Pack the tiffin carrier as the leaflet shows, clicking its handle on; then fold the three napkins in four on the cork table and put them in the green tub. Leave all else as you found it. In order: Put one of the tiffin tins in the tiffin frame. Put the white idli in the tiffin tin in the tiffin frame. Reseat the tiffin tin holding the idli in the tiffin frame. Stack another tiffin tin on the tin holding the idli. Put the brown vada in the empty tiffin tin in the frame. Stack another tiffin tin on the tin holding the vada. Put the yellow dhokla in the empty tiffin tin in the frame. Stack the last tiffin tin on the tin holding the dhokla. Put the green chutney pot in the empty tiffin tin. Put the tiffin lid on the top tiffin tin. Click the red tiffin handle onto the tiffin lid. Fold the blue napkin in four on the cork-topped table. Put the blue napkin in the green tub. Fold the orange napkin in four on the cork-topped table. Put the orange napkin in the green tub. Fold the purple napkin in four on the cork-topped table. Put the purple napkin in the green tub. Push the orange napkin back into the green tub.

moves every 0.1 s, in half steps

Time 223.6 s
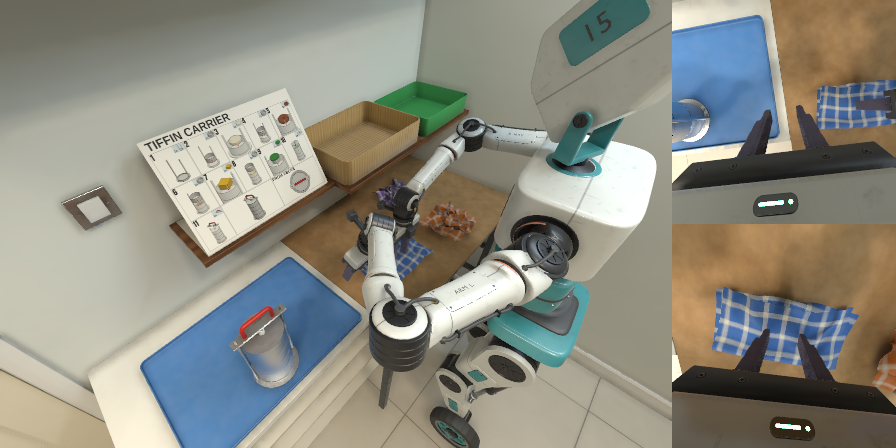C543 R548718438500600500573500568052e604620479 L505687399476594524571500570046e519608309

R504532499500504500500
R504528501500504500500
R502520501
R500512500
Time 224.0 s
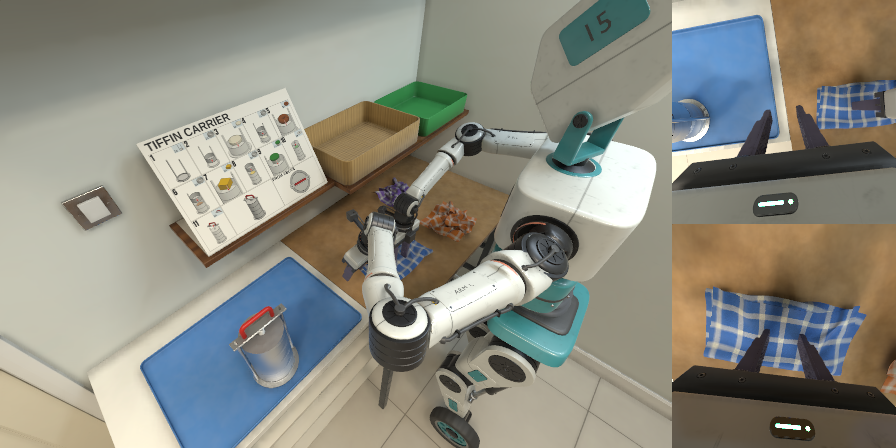C543 R549723438500600500575500566052e604624479 L505687399476594524571500570046e519608309

R500506500500500500497
R500504500
hold
R500504500500500500509
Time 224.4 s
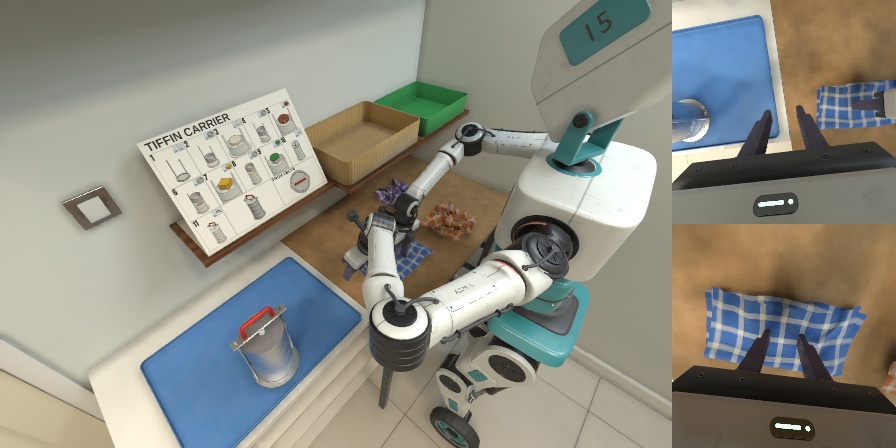C543 R549723438500600500575500566050e603624479 L505687399476594525571500570046e519608309

hold
hold
R502504500500500500494 L498500500
hold
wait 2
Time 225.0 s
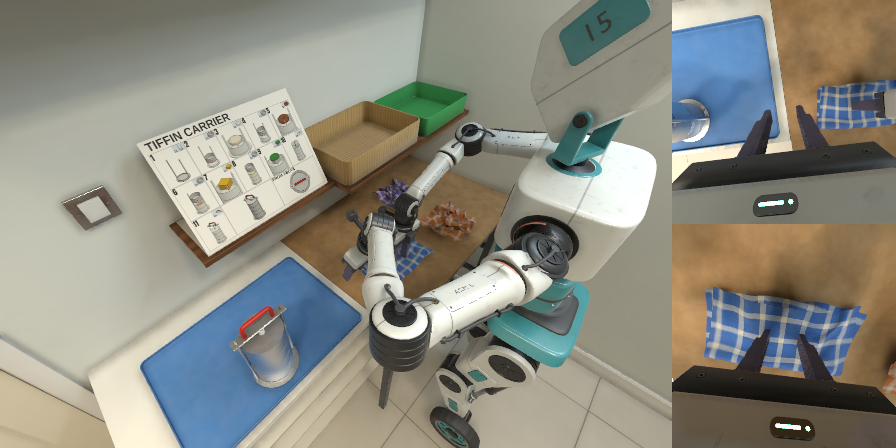C543 R549723438500600500575500566051e604624479 L505687399476594525571500570046e519608309

hold
hold
R500504500500500500494
hold
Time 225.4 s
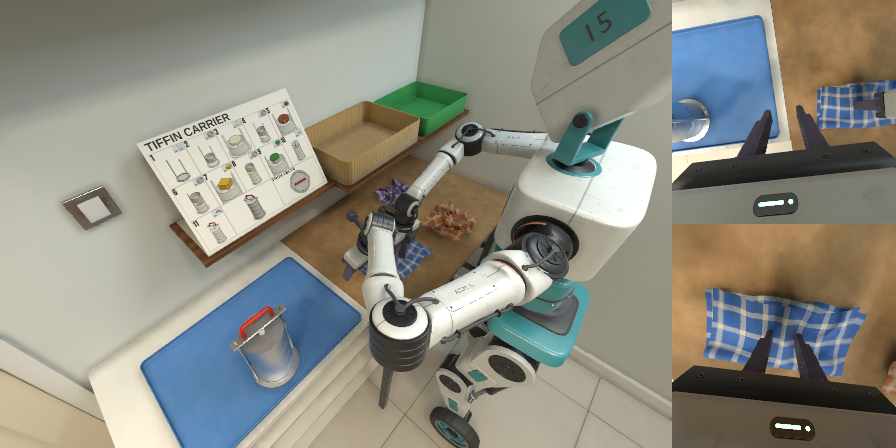C543 R549723438500600500575500566040e603624479 L505687399476594525571500570046e519608309

hold
hold
R502504500500500500495
hold
hold
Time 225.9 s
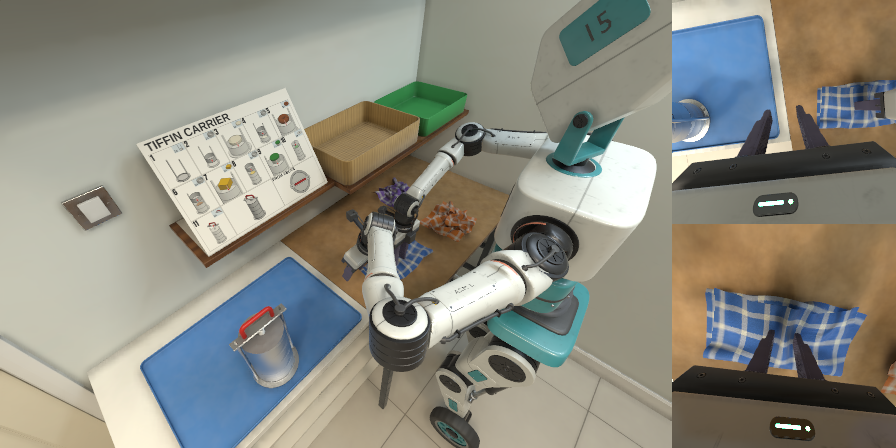C543 R549723438500600500575500566035e603624479 L505687399476594524571500570046e519608309

hold
R500504500500500500494
hold
hold
hold
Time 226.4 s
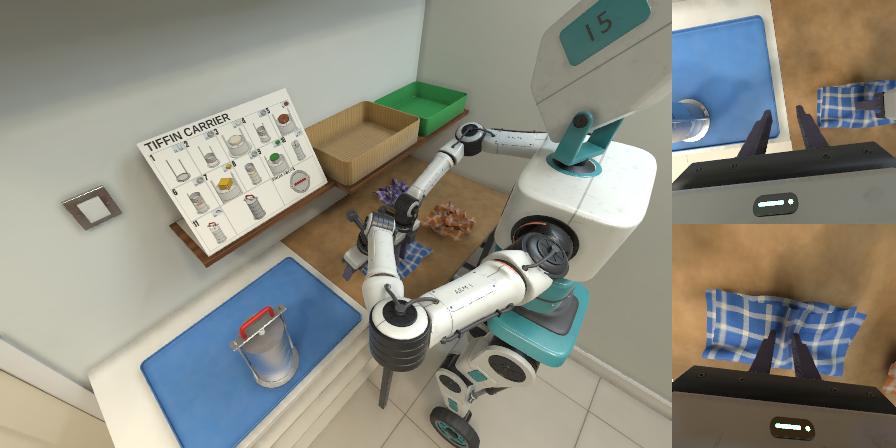C543 R549723438500600500575500566029e603624479 L505687399476594525571500570046e519608309

R502504500500500500494
hold
hold
hold
R502504500500500498495
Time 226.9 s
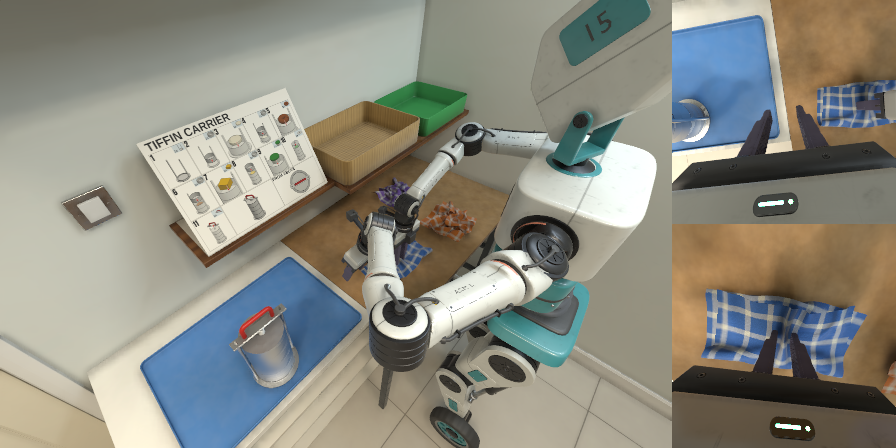C543 R549723438499600500575500566023e603624479 L505687399476594524571500570046e519608309

hold
hold
hold
R500504500500500500494
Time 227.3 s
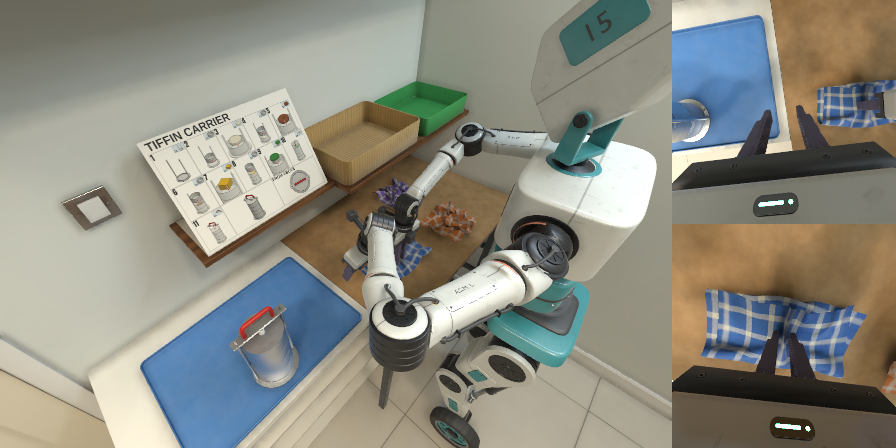C543 R549723438500600500575500566013e603624479 L505687399476594524571500570046e519608309

hold
hold
R502504501
R502504501500500500496
hold
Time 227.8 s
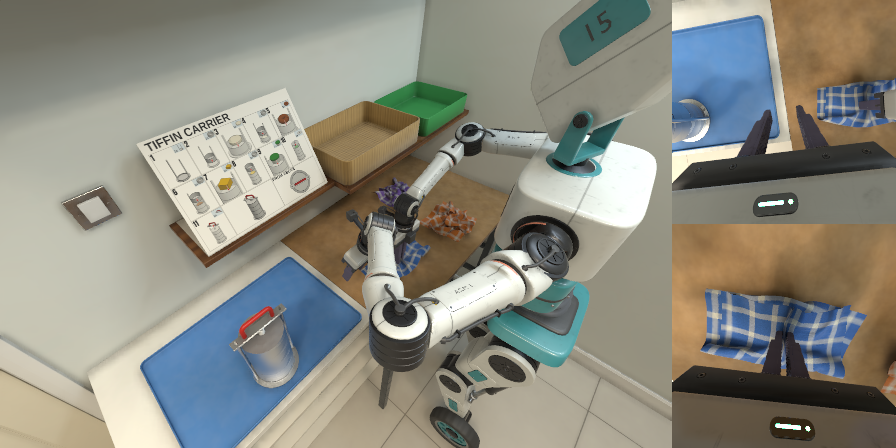C543 R549723438500600500575500566008e603624479 L505687399476594525571500570046e519608309

R500504500500500500497
hold
R502504500500500500497
hold
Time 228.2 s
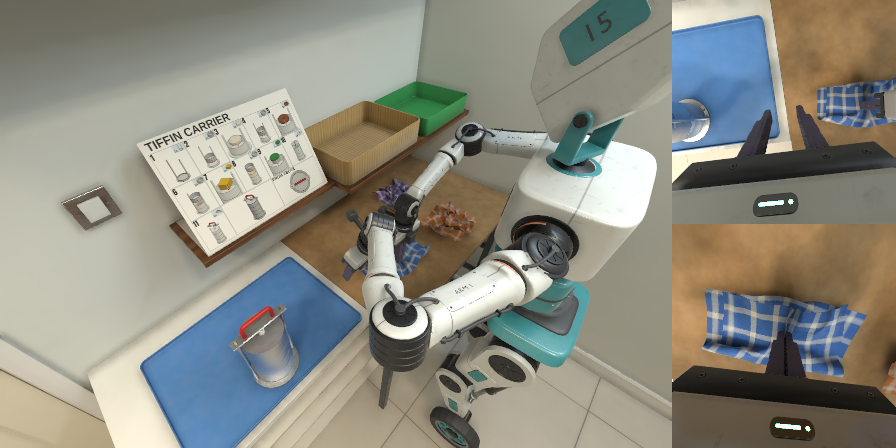C543 R549723438499600500575500566002e603624479 L505687399476594525571500570046e519608309

hold
R500504500500500498504
hold
hold
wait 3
